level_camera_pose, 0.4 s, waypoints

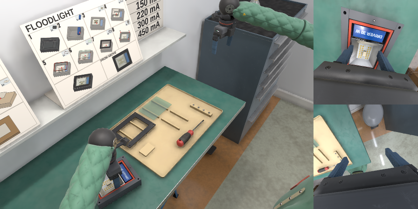R 314 627 1098, 0 100 0, 75 0 67, 110. L -181 815 488, 0 100 0, 56 0 -83, 71. Camera 863, -1 68 74, 100 2 0
R579657525500600500575500567110 L455704372500600500556500417071

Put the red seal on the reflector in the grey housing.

L455704372500600500556500417058
